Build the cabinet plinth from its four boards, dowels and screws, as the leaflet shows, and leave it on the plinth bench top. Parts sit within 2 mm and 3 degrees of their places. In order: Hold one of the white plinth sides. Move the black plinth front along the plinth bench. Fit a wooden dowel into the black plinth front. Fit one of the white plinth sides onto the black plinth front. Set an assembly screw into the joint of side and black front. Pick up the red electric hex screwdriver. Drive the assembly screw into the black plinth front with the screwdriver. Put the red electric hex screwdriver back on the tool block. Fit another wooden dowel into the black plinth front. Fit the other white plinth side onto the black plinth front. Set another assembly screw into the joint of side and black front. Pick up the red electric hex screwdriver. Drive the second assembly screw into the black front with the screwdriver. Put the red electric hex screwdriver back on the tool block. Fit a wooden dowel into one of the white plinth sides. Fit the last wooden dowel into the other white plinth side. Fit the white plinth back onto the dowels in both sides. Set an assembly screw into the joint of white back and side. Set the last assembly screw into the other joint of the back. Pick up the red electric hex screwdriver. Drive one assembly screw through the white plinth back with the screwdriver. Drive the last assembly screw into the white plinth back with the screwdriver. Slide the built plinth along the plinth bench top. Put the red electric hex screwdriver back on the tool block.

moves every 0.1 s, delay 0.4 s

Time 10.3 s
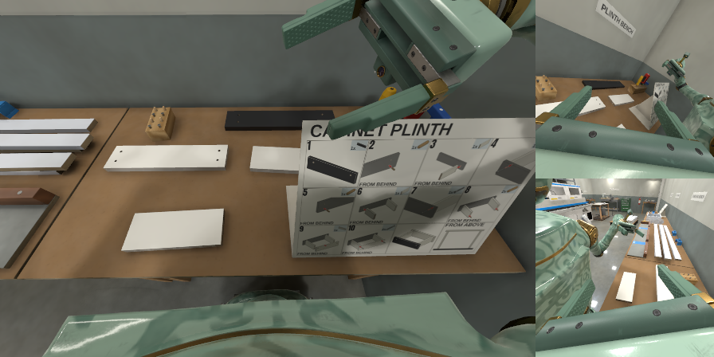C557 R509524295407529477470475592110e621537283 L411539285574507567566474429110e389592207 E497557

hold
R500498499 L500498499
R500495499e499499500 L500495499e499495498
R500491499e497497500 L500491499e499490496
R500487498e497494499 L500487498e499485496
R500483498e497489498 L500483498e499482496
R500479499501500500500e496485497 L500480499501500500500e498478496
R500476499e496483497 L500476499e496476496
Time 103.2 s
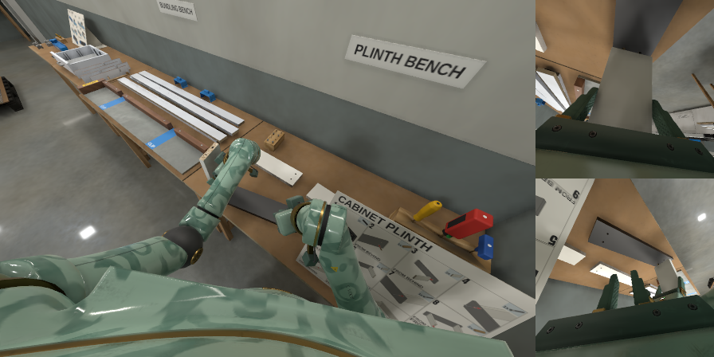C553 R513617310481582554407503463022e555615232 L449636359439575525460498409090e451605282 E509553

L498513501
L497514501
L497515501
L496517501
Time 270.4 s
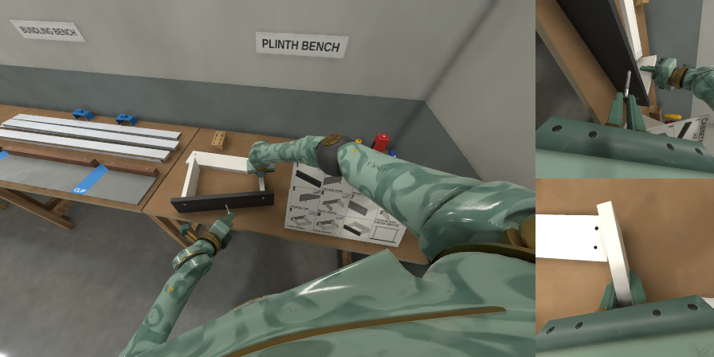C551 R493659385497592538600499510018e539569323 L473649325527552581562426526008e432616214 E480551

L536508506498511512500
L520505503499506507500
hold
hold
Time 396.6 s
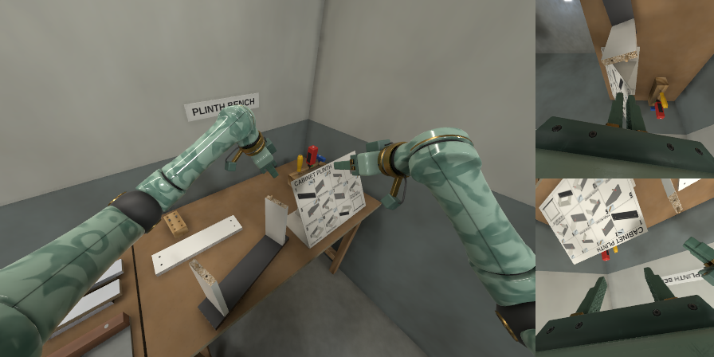C538 R556569355478558579404500473066e604584270 L504589369539589524461493592007e433570313 E509538

L498519498494503509500
L498511499
L499503499499500502500
hold
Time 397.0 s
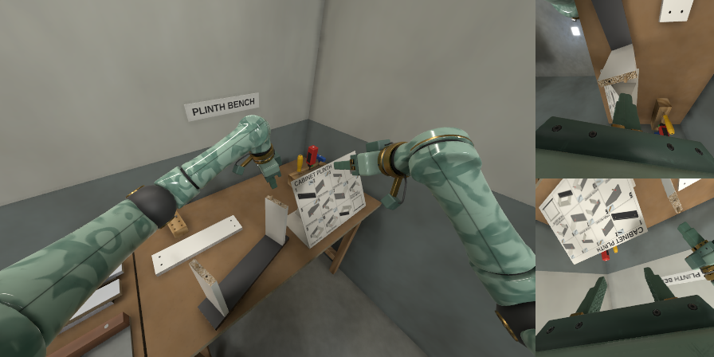C538 R556569355478558579404500473066e604584270 L503603368519598509464498593000e443568314 E509538

hold
L499501499
L498503500
L497504500501501499500
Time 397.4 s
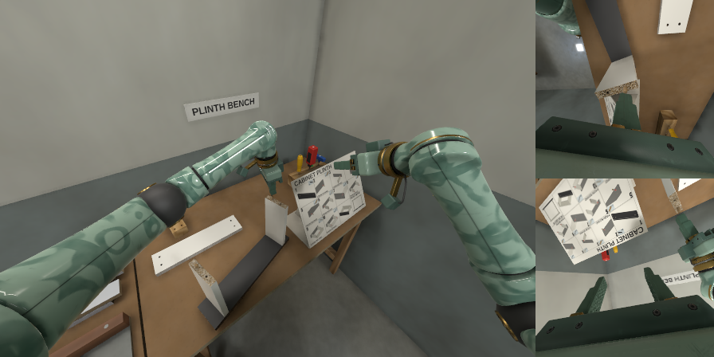C538 R556569355478558579404500473066e604584270 L502608367513599504466500594000e446567314 E509538

L497504499
L498503499500500500500
hold
hold
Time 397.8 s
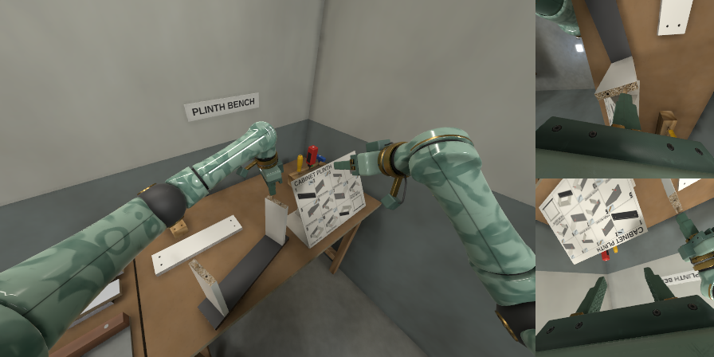C538 R556569355478558579404500473066e604584270 L502608367513599504466500594000e446567314 E509538

hold
L500501499
L500504500
L500506500
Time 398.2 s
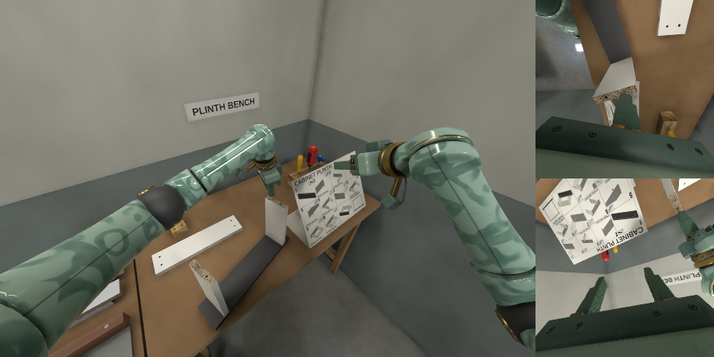C538 R556569355478558579404500473066e604584270 L501610367513599505467500594000e445569314 E509538

L500506499
L500508499
L500511500
L500513500
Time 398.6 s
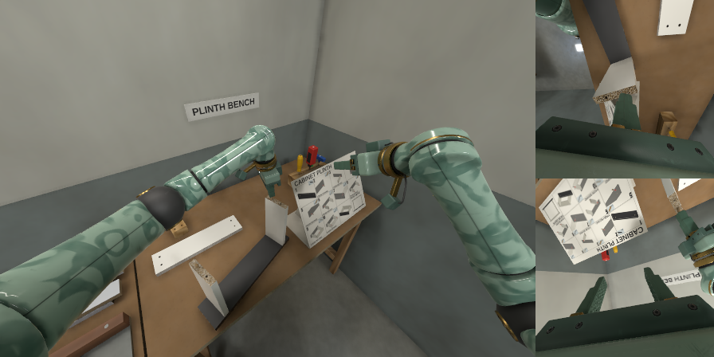C538 R556569355478558579404500473066e604584270 L501610367513599505467500594000e445569314 E509538

L500516500
L500519500
L501520500
L501522500
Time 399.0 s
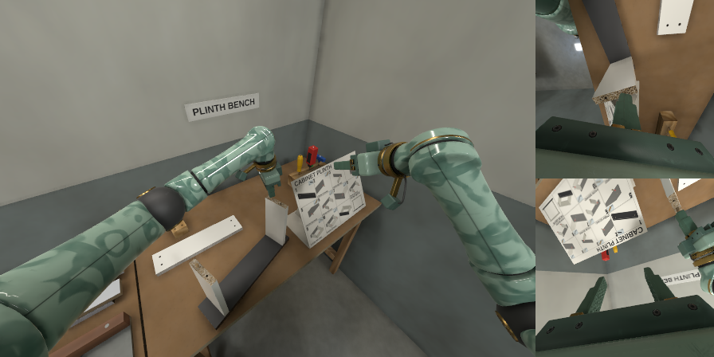C538 R556569355478557579404500473066e604584271 L502611368514599506467499594000e445569314 E509538

L501523500
L501522500
hold
hold
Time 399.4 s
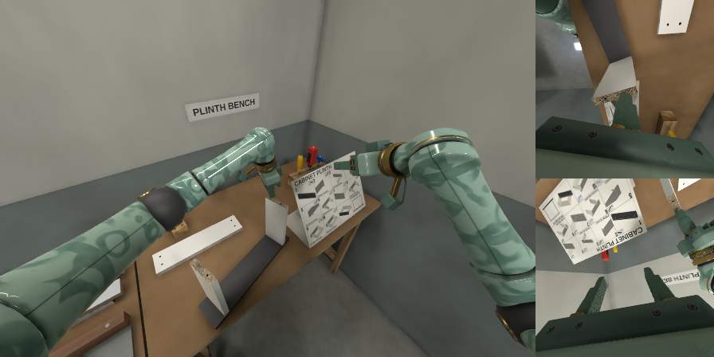C538 R556569355478557579404500473066e605584271 L502611368514599506467499594000e445570315 E509538

L500516499
L500512500
L500507500
L500502500
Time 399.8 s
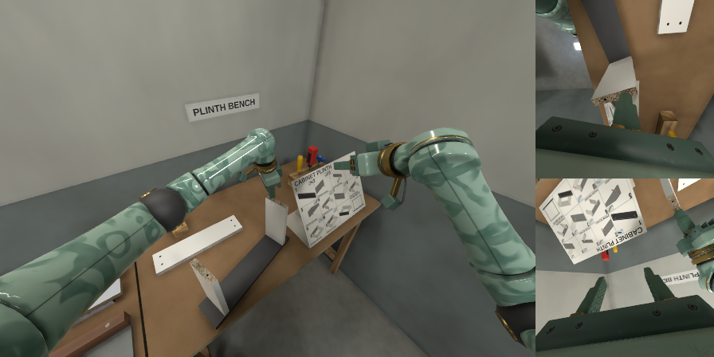C538 R556569355478557579404500473066e605584271 L502612368514599506467499594000e446570315 E509538

L500497500
L500492500500500500510
L499488500500500500508
L499487499500500500516
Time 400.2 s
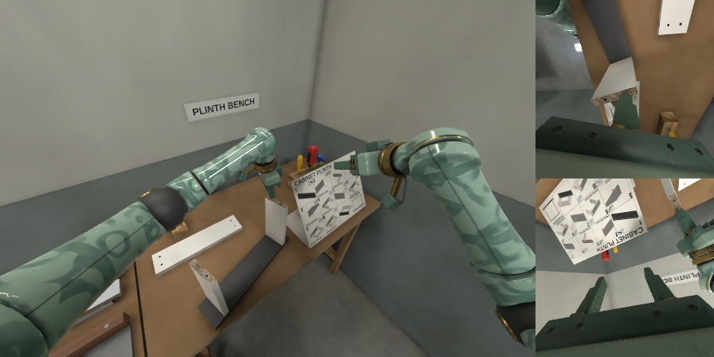C538 R556569355478558579404500473066e604584270 L501612368513599505467500594000e445570314 E509538

L499487499
L499488500
L500492500
hold
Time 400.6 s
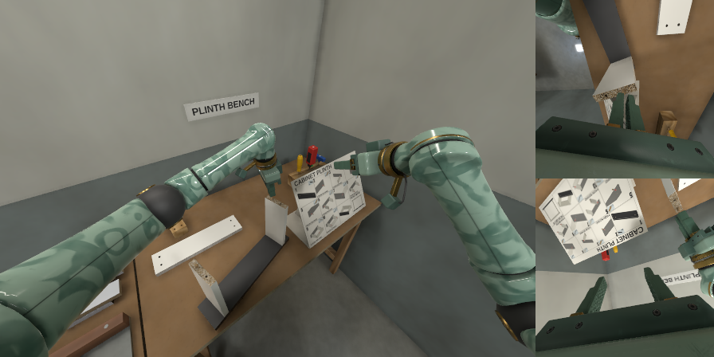C538 R556569355478558579404500473066e604584270 L501608368513599505467500594006e445568314 E509538

hold
hold
hold
hold
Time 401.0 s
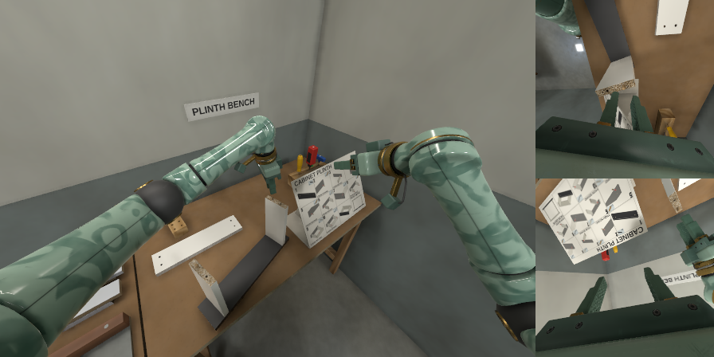C538 R556569355478558579404500473066e604584270 L501604368513599505467500594022e445566315 E509538

L499504499500499500489
L499507499500499500478
L499508499
L499507499
L499505499
hold
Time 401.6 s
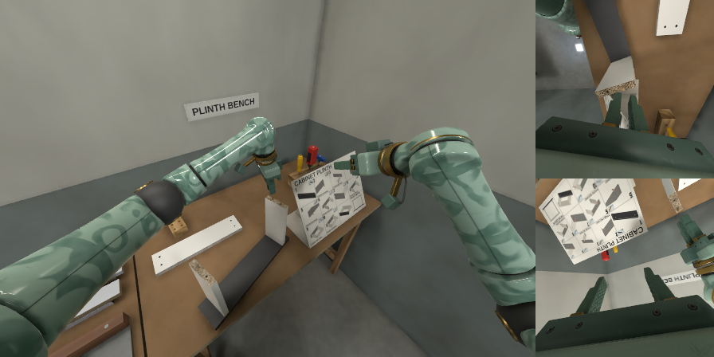C538 R556569355478558579404500473066e604584270 L501606367513599505466500594000e445566315 E509538

hold
hold
L500502499
L500504499
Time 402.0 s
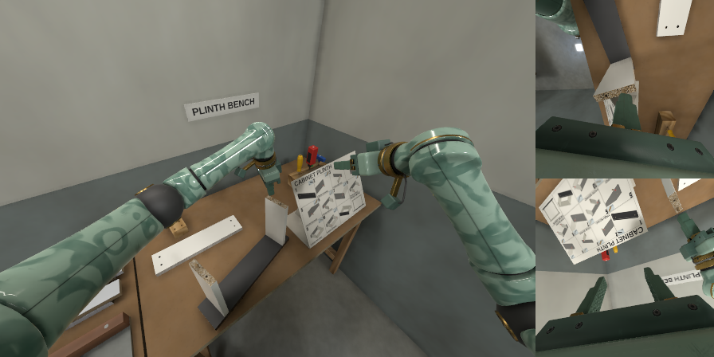C538 R556569355478558579404500473066e604584270 L501608367513599505466500594000e444568314 E509538

L500506500
L500506500
L500505500
L500505499
L500506499
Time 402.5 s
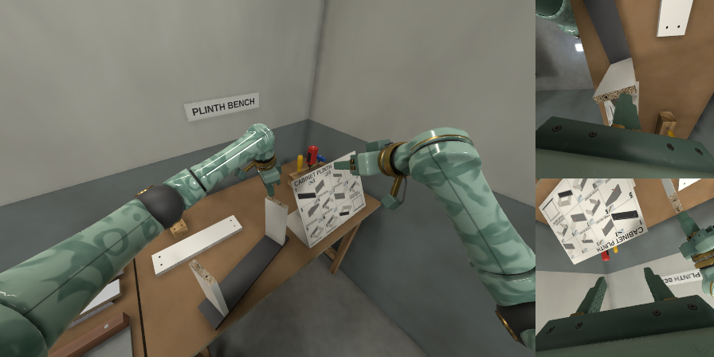C538 R556569355478558579404500473066e604584270 L501610367513599505466500594000e444568314 E509538

L500506500
L500508500
L500511500
L500513500
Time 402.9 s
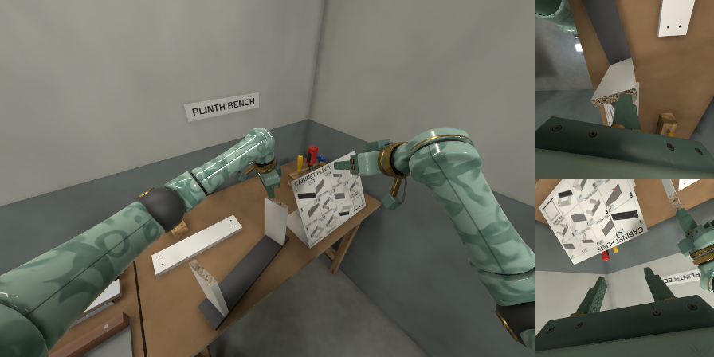C538 R556569355478558579404500473066e604584270 L501612367513599505466500594000e445570314 E509538

L500516500499500501500
L500518500
L500521501
hold
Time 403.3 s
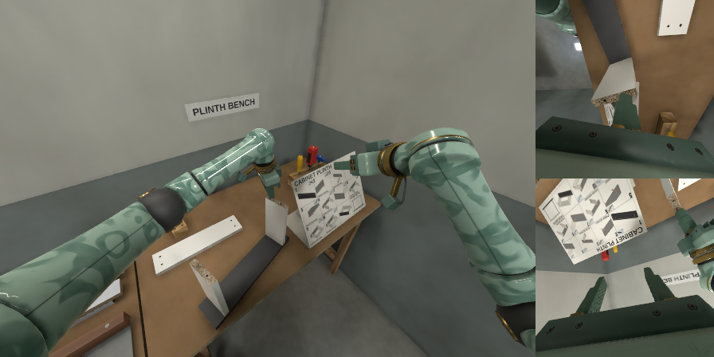C538 R556569355478557579404500473066e604584271 L501612368514599506466500594000e445570314 E509538

hold
hold
L500516500
L500510500
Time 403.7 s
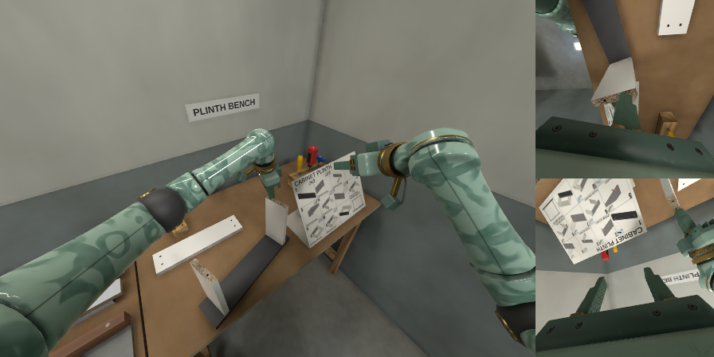C538 R556569355478557579404500473066e605584271 L501612369514599506466499594000e445570315 E509538

L501505501
L501499501
L500494501
L500489500500500500510
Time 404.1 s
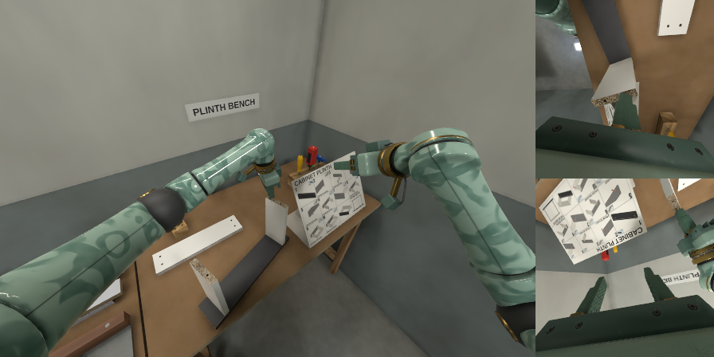C538 R556569355478557579404500473066e605584271 L501612368514599505466500594000e445570314 E509538

L499486500500500500507
L499485500500500500512
L500486499
L500487500
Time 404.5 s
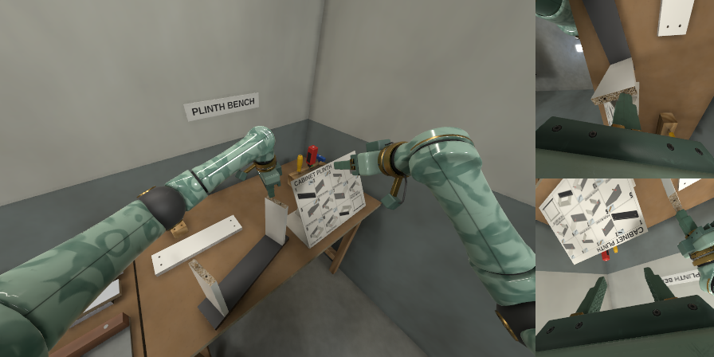C538 R556569355478558579404500473066e604584270 L501610367513599504466500594000e445569314 E509538

L500491500
hold
hold
L500500499
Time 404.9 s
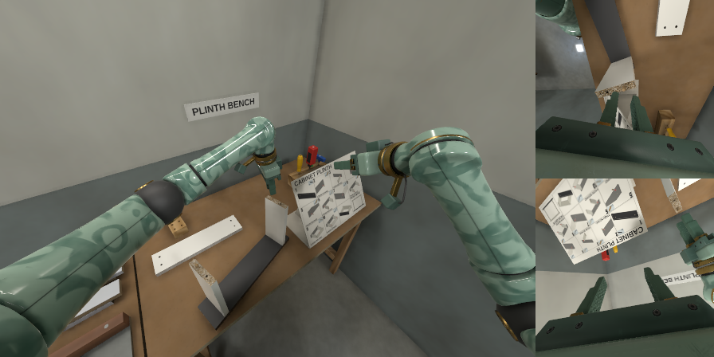C538 R556569355478558579404500473066e604584270 L501604368513599504466500594022e445566315 E509538

L498502499
L488509498501499498500
L477517497503498495507
L467524497503497494500
L462528497503496493516e459531482
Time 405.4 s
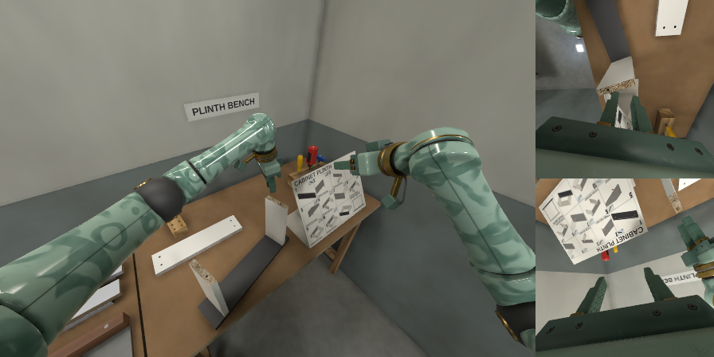C538 R556569355478558579404500473066e604584270 L501603368513599504466500594022e445565315 E509538

L461530497503496493500
L461530496504496493516
L461530496504496493500
L460530496503496492516
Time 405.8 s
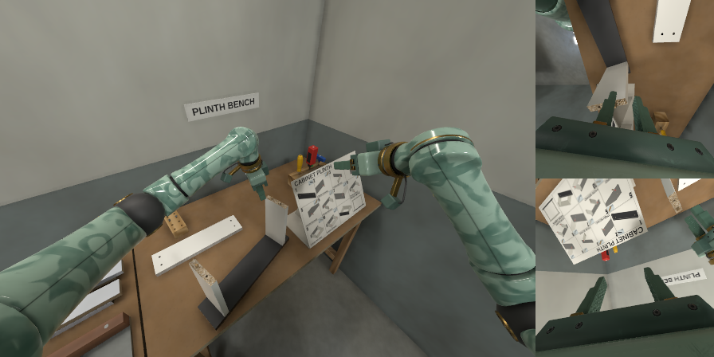C538 R556569355478558579404500473066e604584270 L490611367519598509463499593043e433572312 E509538

L460530497503496492500
L461529497504496493516
L461529497504495493500
L461529497504495493516
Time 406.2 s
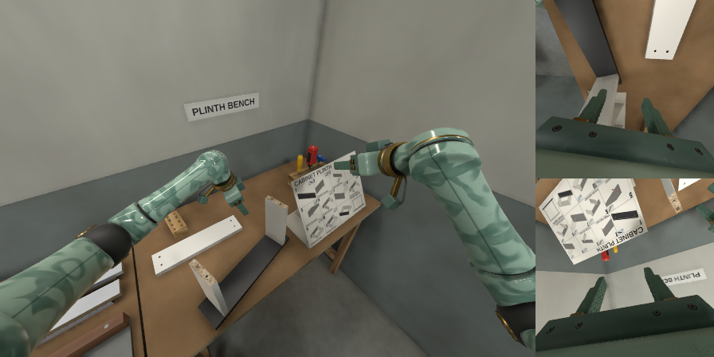C538 R556569355478558579404500473066e604584270 L471626365530594516456499590077e412586298 E509538

L460530497503496493500
L460530496503496493500
L461529496504496493500
L461529497504496494500
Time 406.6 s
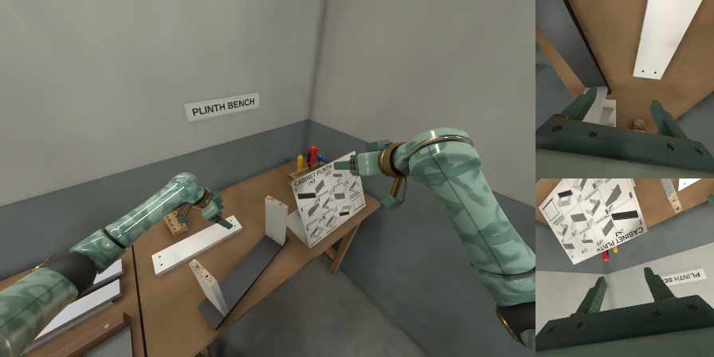C538 R556569355478558579404500473066e604584270 L455638363538590523451499587107e402591289 E509538

L465526497503496495500
L471521498503496495500
L484512499
L495504499
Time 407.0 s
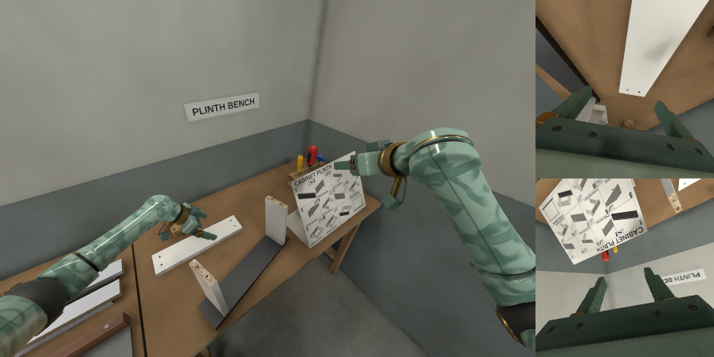C538 R556569355478558579404500473066e604584270 L436652361547583531445500584109e394594276 E509538

L500500499
hold
hold
hold
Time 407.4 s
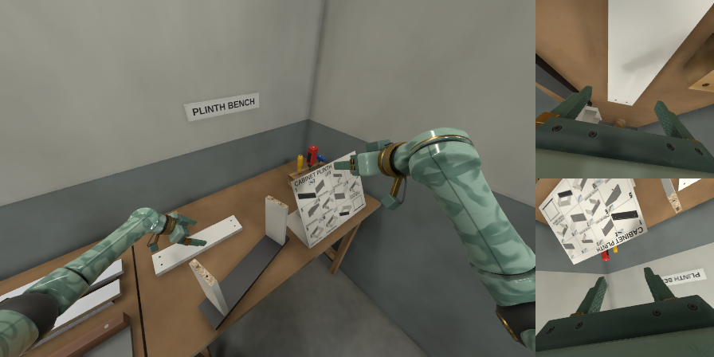C538 R556569355478558579404500473066e604584270 L428658361549580535443500582109e394596272 E509538

L501499500
L501499501
hold
hold
hold
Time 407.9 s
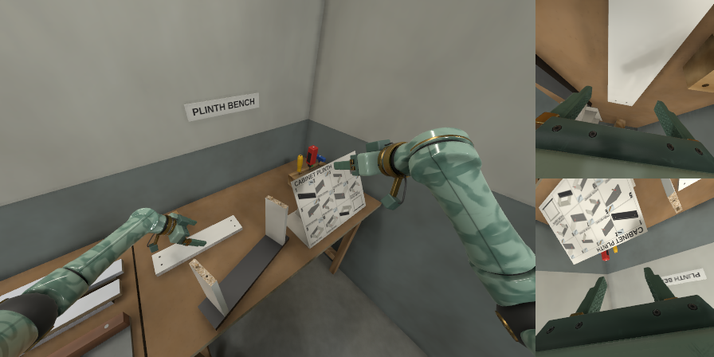C538 R556569355478558579404500473066e604584270 L428658361549580535443500582109e393596272 E509538

L498513500
L495526501499499501500
L497527502
L499522502
L500518501
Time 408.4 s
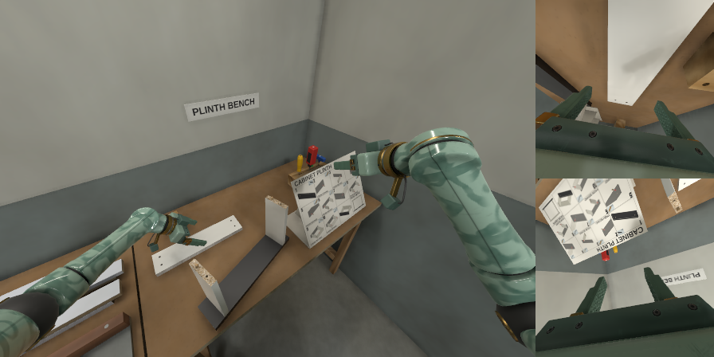C538 R556569355478558579404500473066e604584270 L428658361549580534443500582109e394596273 E509538

L501515501
L501509501
hold
hold
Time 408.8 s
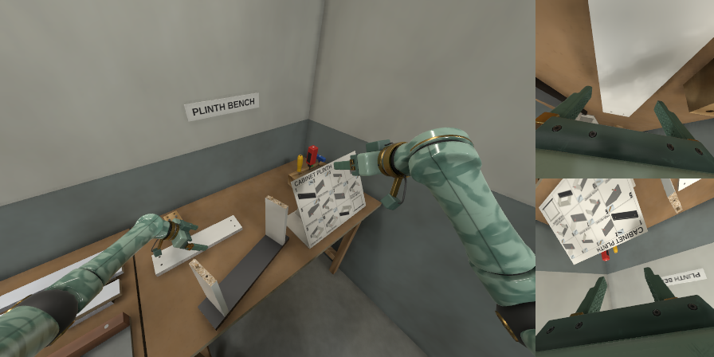C538 R556569355478558579404500473066e604584270 L427670361549581534442501582109e401600276 E509538

L500500499500500501460
L500500499500500501460
L500499499500500500460
L500499500500500500490
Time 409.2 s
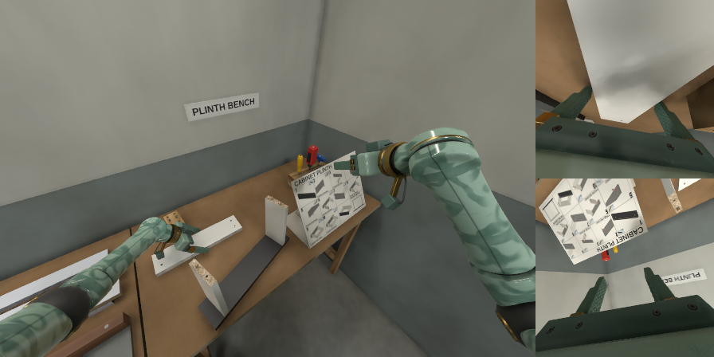C538 R556569355478558579404500473066e604584270 L427673362548581534442500581109e403600277 E509538

L500498500500500500490
L500492500500500500490
L500485500
L500481499
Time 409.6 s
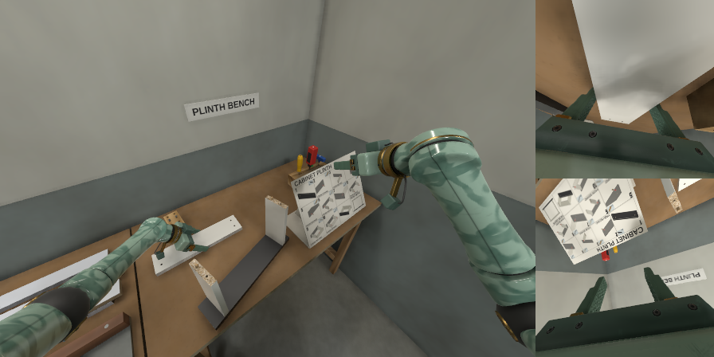C538 R556569355478558579404500473066e604584270 L427673362548581534442500581089e402600277 E509538

L499479499
L499480499
L500482499500500499500
L500489499
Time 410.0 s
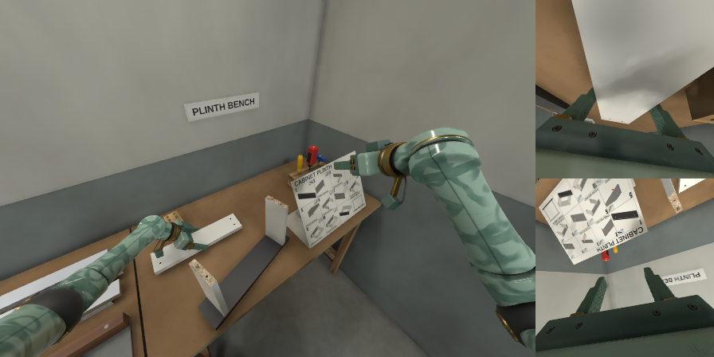C538 R556569355478558579404500473066e604584270 L427670362547581534442500581089e401600276 E509538

L500495500
hold
hold
R495484498 L507487506
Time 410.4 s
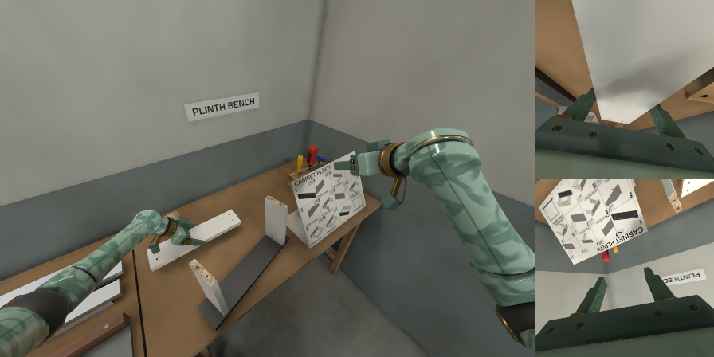C538 R556569355478558579404500473066e604584270 L427662362548581534442500581089e396597274 E509538

R490469496 L515474512
R482460494 L520464517
R474458493 L523460520501501499500
R465466490 L524458520
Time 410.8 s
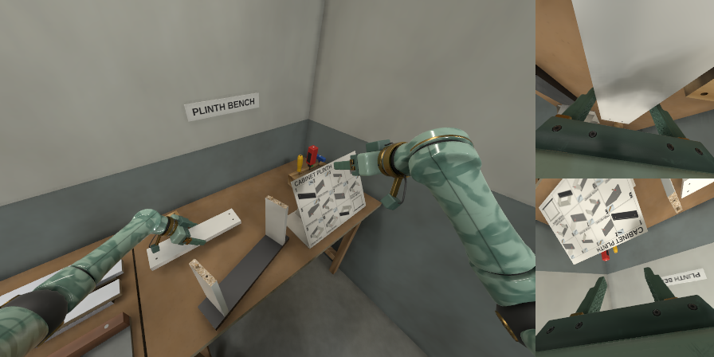C538 R555567355478558579404500473066e604582271 L429660363548581534441501581089e396597275 E509538

R457477488500499499497e476480524 L524458519
R454486488504497496500 L524457518
R455492489509494491500 L526456516
R459496489514490485500 L526456513
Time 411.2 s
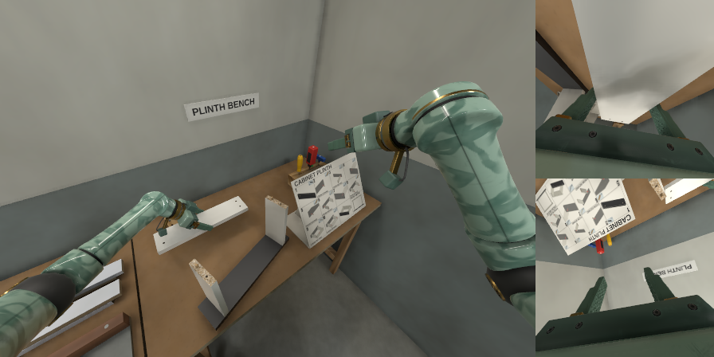C538 R544551352479558579404500474066e599570282 L438644371548581534442500581089e397592282 E509538

R461499490518488481497 L526455509500501499500
R463505491520487479500 L526455500e507490513
R464510491521486478500 L526456491501501499500
R468516491521486478500 L525458482
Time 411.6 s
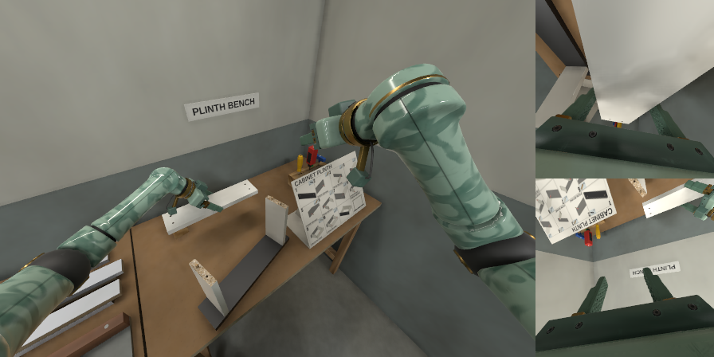C538 R525546347479550584407517466063e589567289 L449626379548581534442500581089e401587291 E509538

R472521492520486479497 L523461474
R478527494520486479500 L522465467
R482531496520487479500e519501492 L520467464
R486534496520487479500e520498492 L519469461
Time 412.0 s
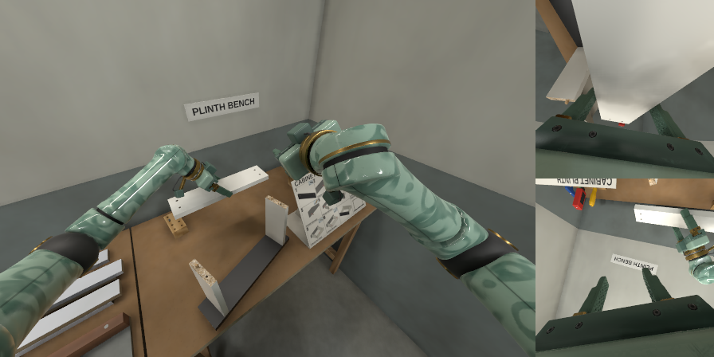C538 R509551344475531592428557461060e585571289 L460607376548580535442500581089e402582295 E509538

R489535496520486478500e519497492 L519471461499502499500
R491536496520486478500e517497493 L516474465
R492535497520487479500e513496495 L513479471
R493532498517488481500 L507488483
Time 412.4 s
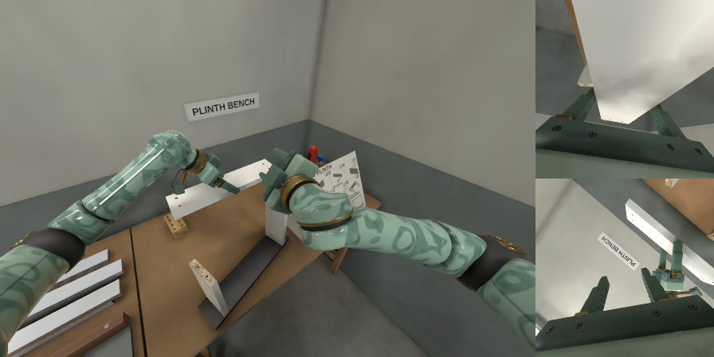C538 R501562342464515592454583469057e589572287 L468594364548580535442499581089e399579295 E509538

R493526498514490485500 L502496494
R496516498508494491500
L500499499
hold
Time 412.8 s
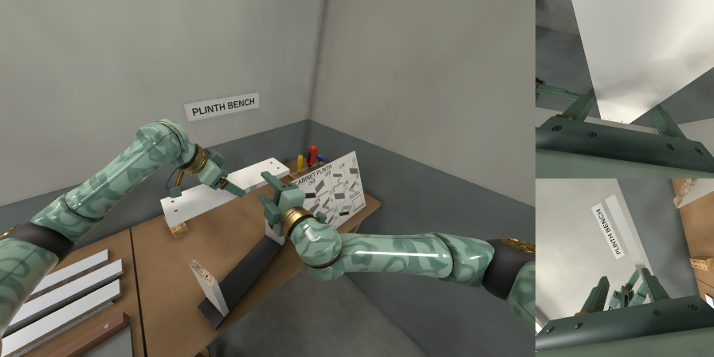C538 R496580341447502585492599493057e596571284 L475584351549580534443500582089e395574296 E509538

hold
hold
hold
hold
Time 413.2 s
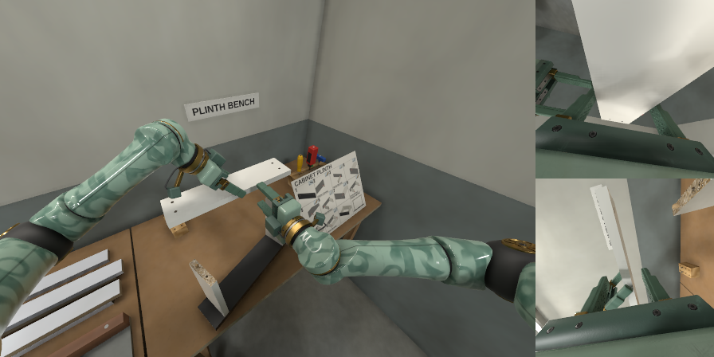C538 R495584340443500582500600500057e597571283 L475584351550580534443501582089e395574296 E509538

R500498500
hold
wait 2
R495501508
R490502516
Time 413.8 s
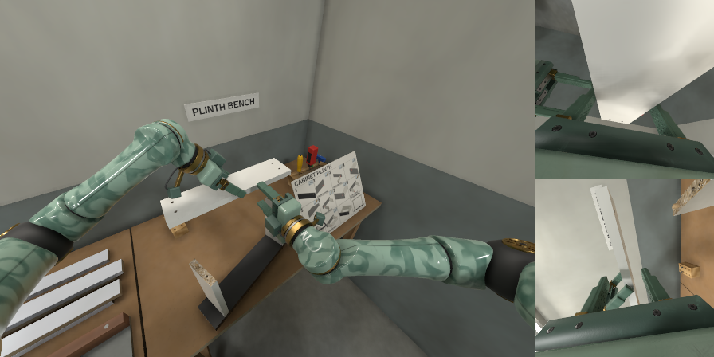C538 R495583341443500582500600500057e597571283 L475584351550580534443501582089e395574296 E509538

R488501518
R489500516
R490499514e487495508 L500498499
R490499514
